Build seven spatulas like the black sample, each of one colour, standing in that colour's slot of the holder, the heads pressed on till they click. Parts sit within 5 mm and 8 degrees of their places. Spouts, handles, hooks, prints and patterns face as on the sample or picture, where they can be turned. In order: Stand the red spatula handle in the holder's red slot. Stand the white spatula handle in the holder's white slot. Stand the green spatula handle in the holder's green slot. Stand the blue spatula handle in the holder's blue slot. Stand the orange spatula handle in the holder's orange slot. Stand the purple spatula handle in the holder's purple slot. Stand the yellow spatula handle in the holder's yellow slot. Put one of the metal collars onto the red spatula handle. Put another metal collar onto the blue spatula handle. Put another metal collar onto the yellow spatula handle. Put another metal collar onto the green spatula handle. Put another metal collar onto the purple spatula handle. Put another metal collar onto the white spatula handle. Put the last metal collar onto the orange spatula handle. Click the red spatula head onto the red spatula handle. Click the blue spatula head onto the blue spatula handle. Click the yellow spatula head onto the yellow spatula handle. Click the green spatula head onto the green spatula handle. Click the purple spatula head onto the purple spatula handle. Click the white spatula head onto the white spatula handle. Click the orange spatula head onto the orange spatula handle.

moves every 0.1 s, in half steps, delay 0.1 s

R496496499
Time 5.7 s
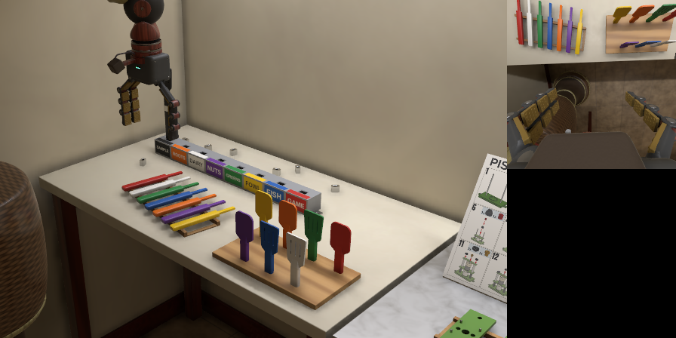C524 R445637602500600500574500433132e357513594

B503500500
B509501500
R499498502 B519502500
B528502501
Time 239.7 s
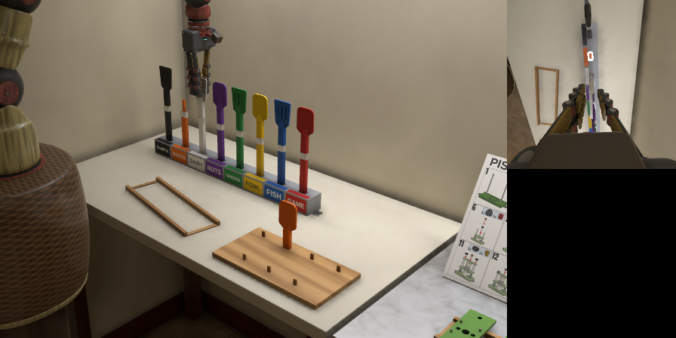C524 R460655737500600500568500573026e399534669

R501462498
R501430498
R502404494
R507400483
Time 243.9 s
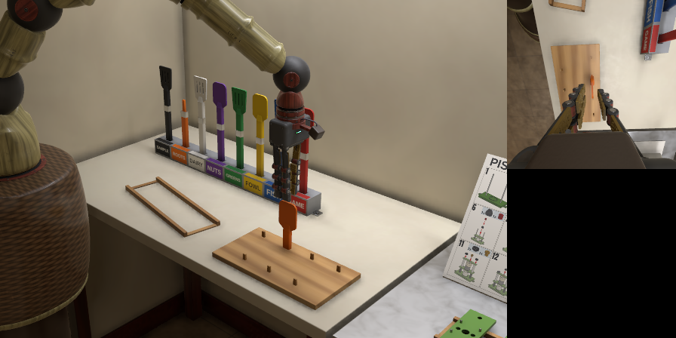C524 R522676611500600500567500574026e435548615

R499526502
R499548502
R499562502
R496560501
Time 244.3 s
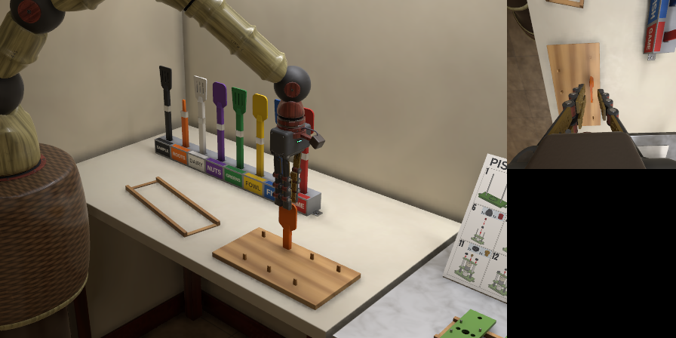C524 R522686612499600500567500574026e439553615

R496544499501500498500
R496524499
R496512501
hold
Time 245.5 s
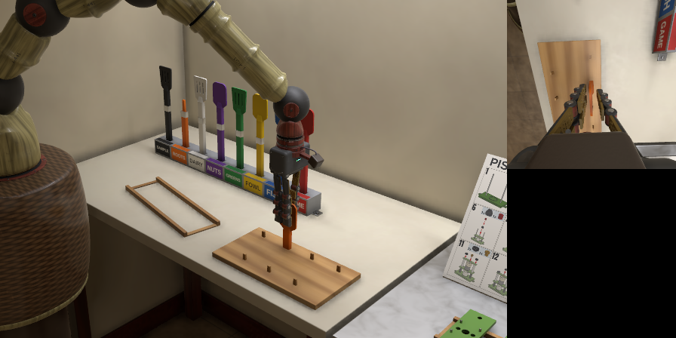C524 R522693612500600500567500574018e441557615

hold
hold
hold
hold
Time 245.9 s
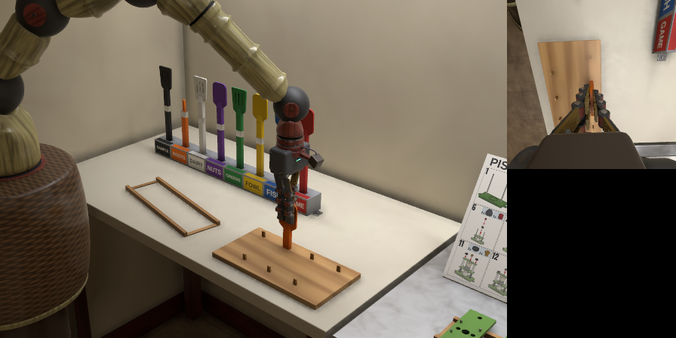C524 R522693612500600500567500574003e441557615

hold
hold
R498480499
R496464501
R492442508
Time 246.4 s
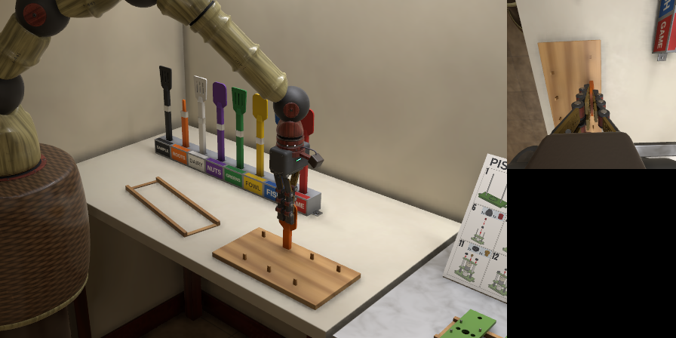C524 R522691612500600500567500574003e440556615

R484432521
R470436550
R450454578
R436464599
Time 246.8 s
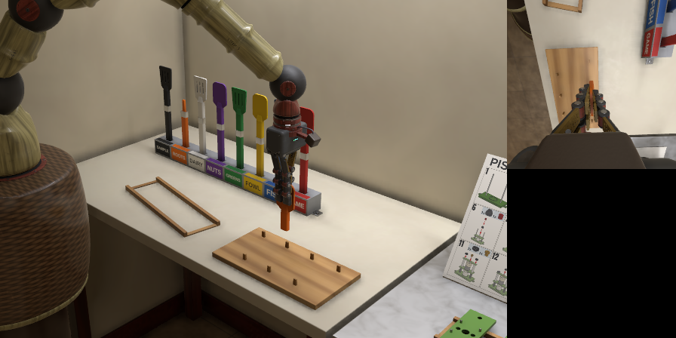C524 R518680619500600500567500574003e433546620

R431462608
R431460610
R429460609
R429460609
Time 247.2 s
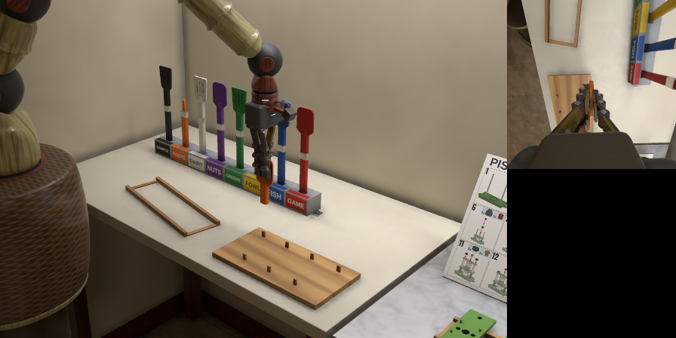C524 R504673641501600500567500574003e422537630

R428460611
R430460612
R430462612
R430462612
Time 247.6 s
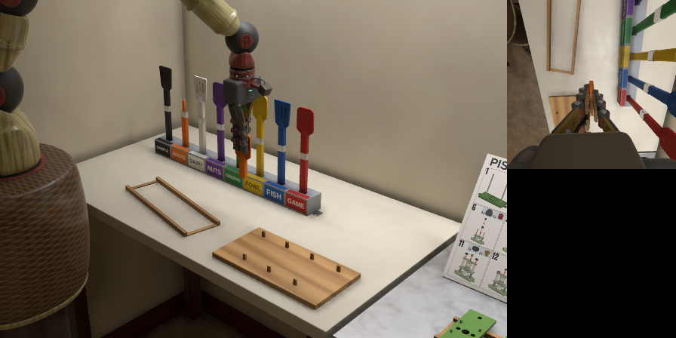C524 R490666664500600500567500574003e411531639

R430460612
R430460612
R430460612
R428462611
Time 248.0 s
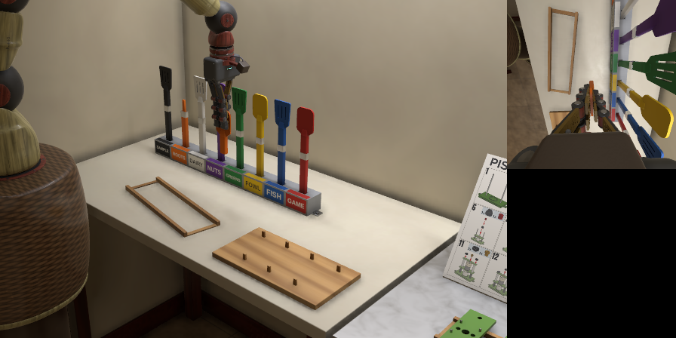C524 R476658687500600500567500574003e401527647

R428460611
R430462612
R430462612
R432462612
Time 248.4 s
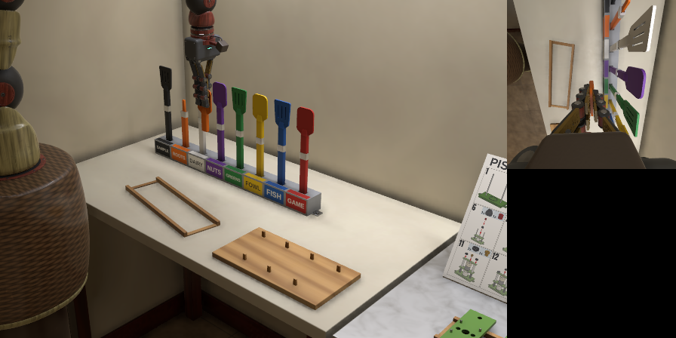C524 R464652707500600500567500574003e395526652

R431462610
R431462610
R433462610
R441464604
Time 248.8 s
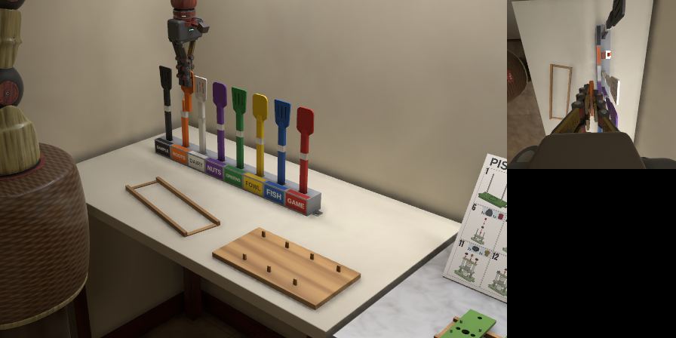C524 R448644733500600500567500574003e388526663

R455472591
R481484569
R505494549
R515498527
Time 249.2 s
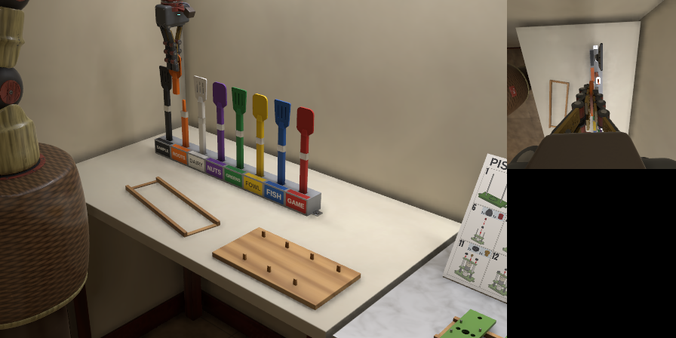C524 R440640750500600500567500574003e388529671

R511500511
hold
hold
hold
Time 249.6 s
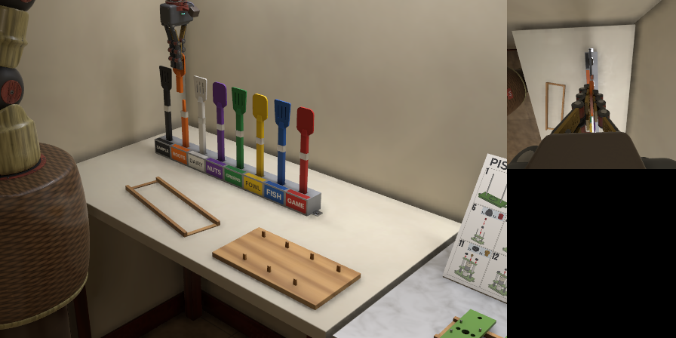C524 R442640753499600500567500574003e389530672

hold
hold
hold
R504496495
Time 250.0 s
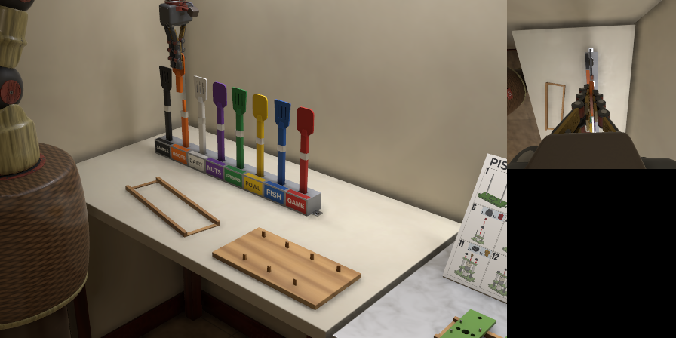C524 R442640753500600501567500574003e389531672

R504496493
hold
hold
hold
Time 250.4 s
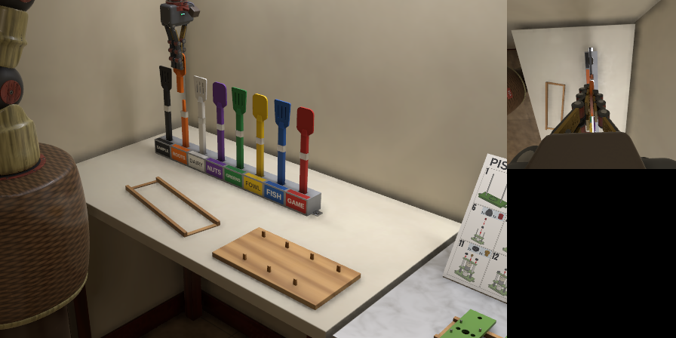C524 R443640753500600501567500574003e389530672

R509504490
R516510486500502500500
R514516485
R509518490
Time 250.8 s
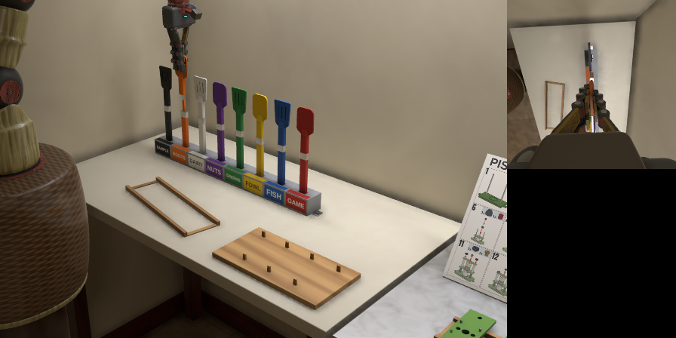C524 R445642751499600500568500573003e390531672

R502520494
R501520496
R499516498
R499512496
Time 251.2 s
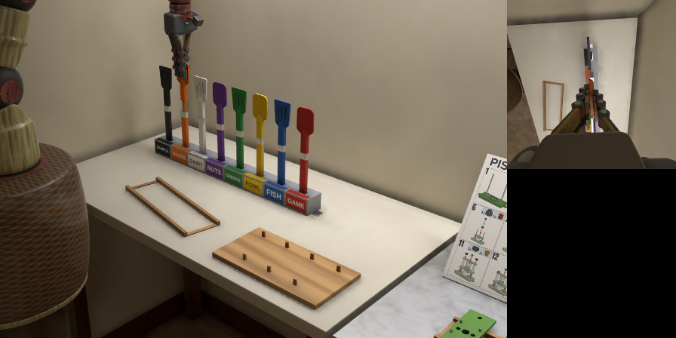C524 R445647751500600500568500573003e391533673

Re510504515
R501500496
hold
hold
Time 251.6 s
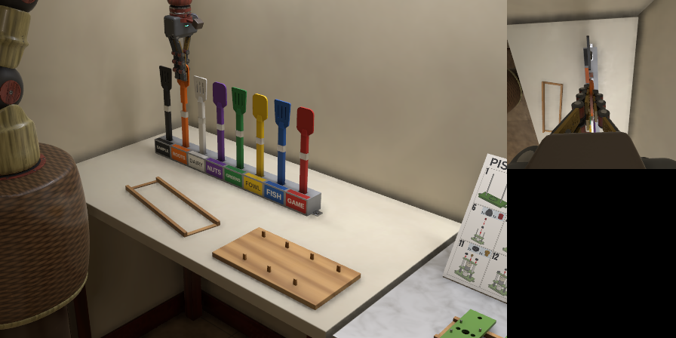C524 R446648751500600500568500573003e392532674

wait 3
R499496498
hold
hold
R499496496
hold
R499502496
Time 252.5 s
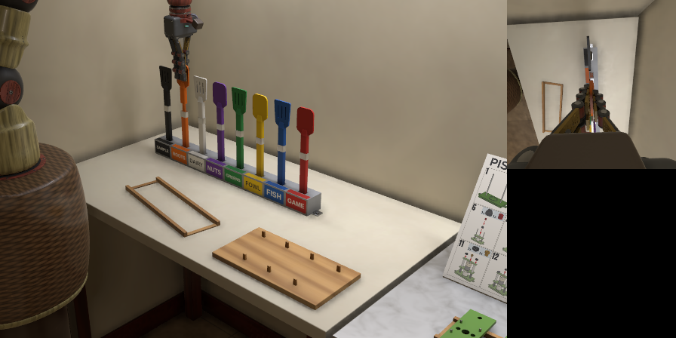C524 R445648751500600500568500573003e392532674

R501512496
R501522496
R501528498
R499532498
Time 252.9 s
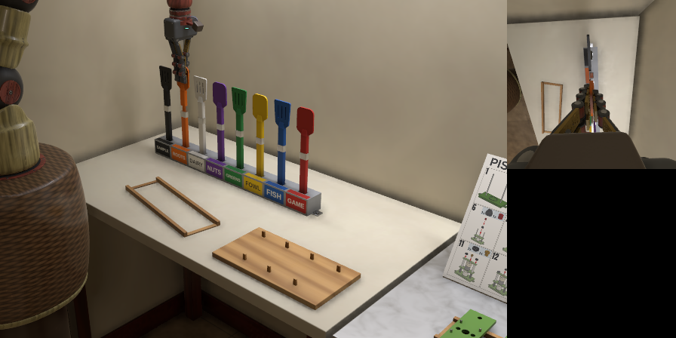C524 R445651751500600500568500573002e392533674

R499536496
R499536496
R499530496
R498532493
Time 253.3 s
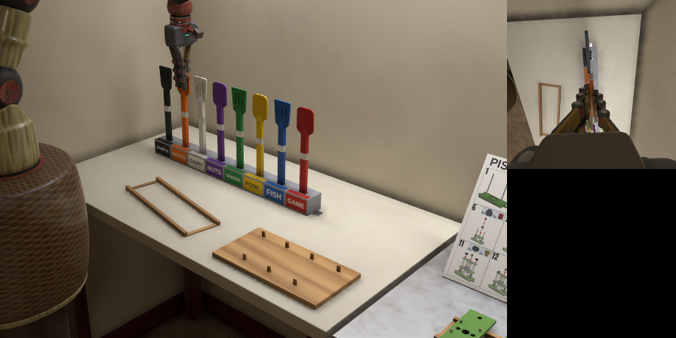C524 R446655751500600501568499573003e393535676

hold
hold
R498522493
R496514493
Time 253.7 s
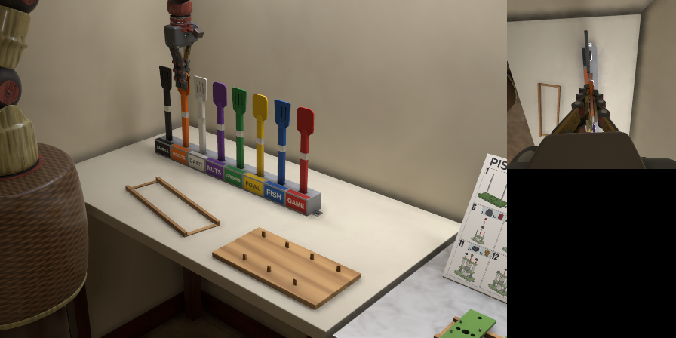C524 R446655751500600501568499573002e394536677

R496506493
R496500493499500502520
R496498491
hold
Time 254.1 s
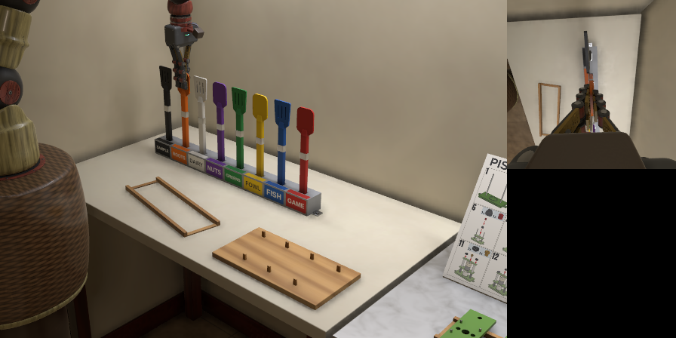C524 R446655751500600500568500573002e393535676

hold
hold
hold
hold
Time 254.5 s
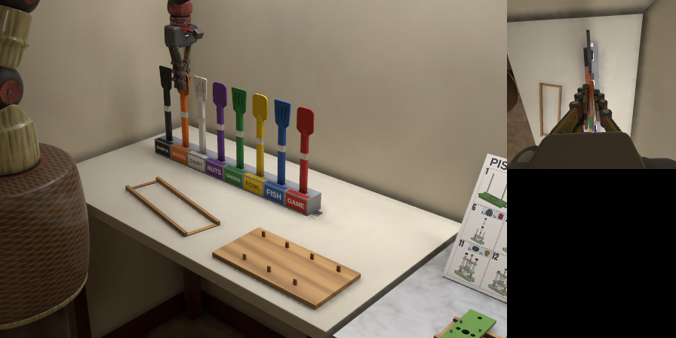C524 R445655751499600500568500573012e393535676

hold
R501494498
R501480498
R501462498
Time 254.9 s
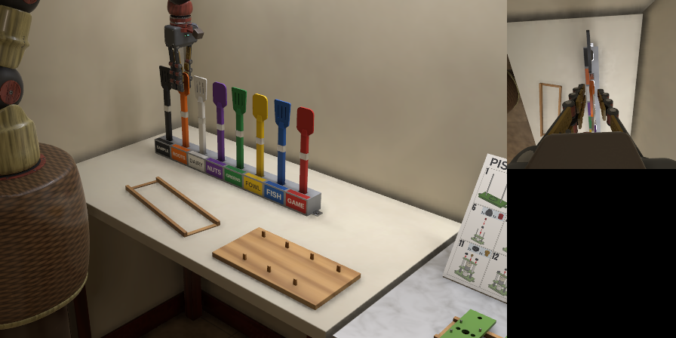C524 R445655751499600500568500573026e393535675

R501432496
R500412494500502500500
R502418484502508499500
R505444468504520499500
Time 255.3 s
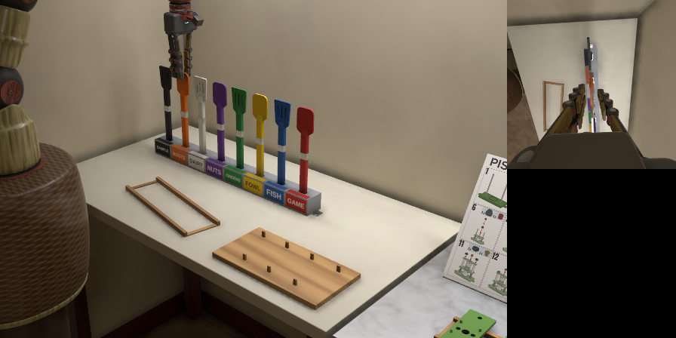C524 R445641750499600501569500573026e390529670

R508476440510538501500
R513498412514556502540
R514510386518574503540
R517512370520584501540
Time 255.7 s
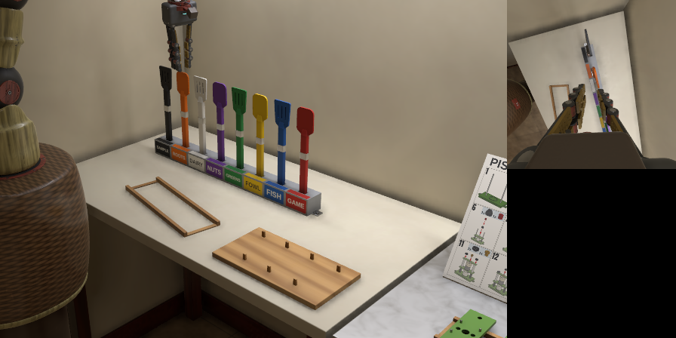C524 R447638737501600509588495548026e386522656

R518514364520590501540
R518514364520592501540e464470420
R519516368520592501540e462476427
R518516372520590501540e459482437
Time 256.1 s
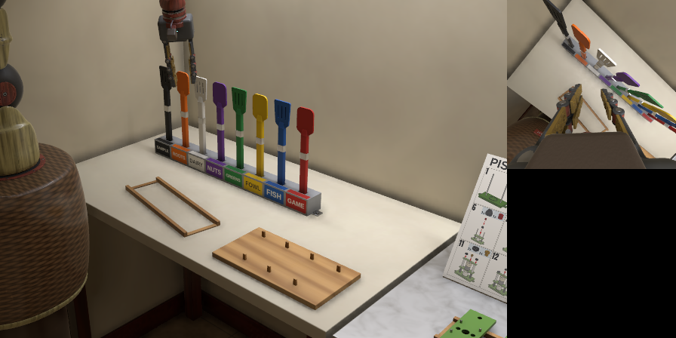C524 R450641713508598521600493493044e379516641

R516518386518578501540e466490451
R512518408513564499540e476494467
R508526440506540500540e497502489
R504534470502520501540e513506506
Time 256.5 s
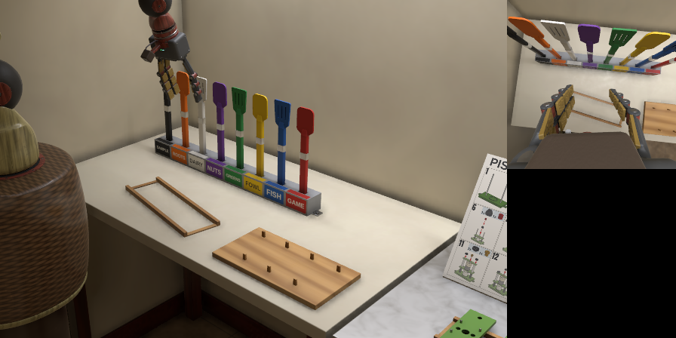C524 R453645690521594527580499440080e371514629

R503530490500508500540e518508511
R501516498500502500534e512504509
Re507502506
hold
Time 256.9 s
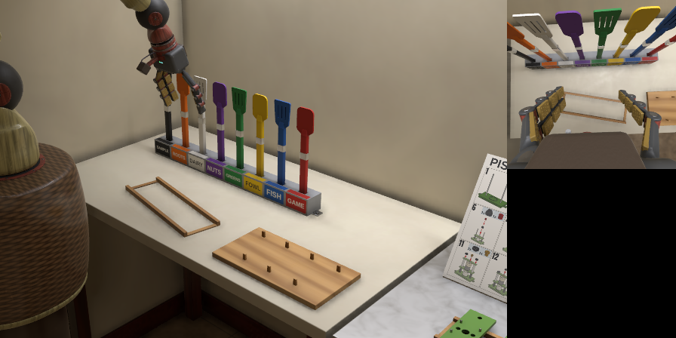C524 R454651686523594526574500432115e373515630

hold
hold
hold
R501498498
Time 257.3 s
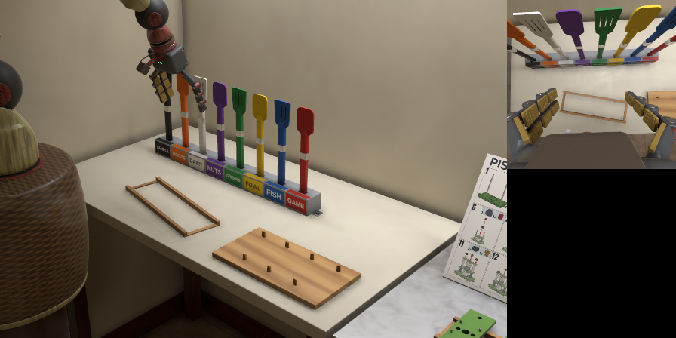C524 R454651686523594526574500433131e373515630

hold
hold
hold
hold
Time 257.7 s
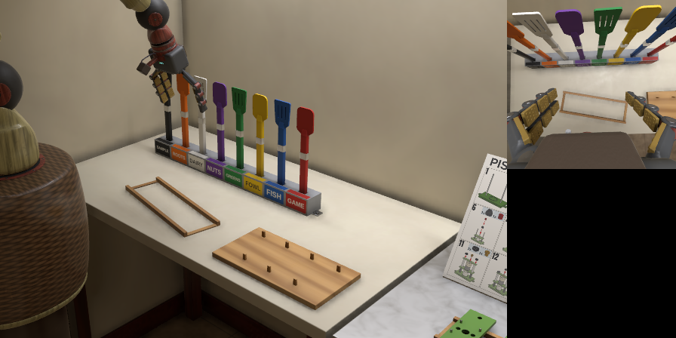C524 R454651686523594526574500433131e373515630

hold
hold
hold
hold
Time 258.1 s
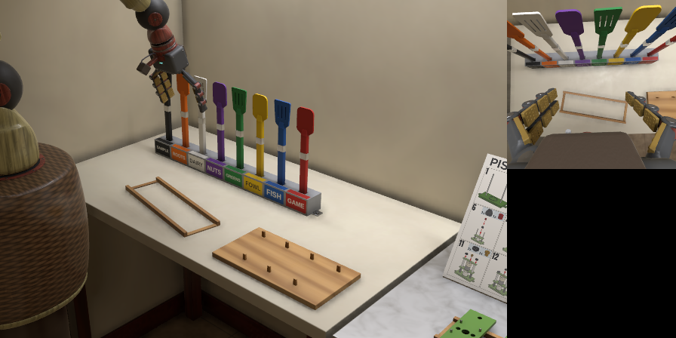C524 R454651686523594526574500433131e373515630

done
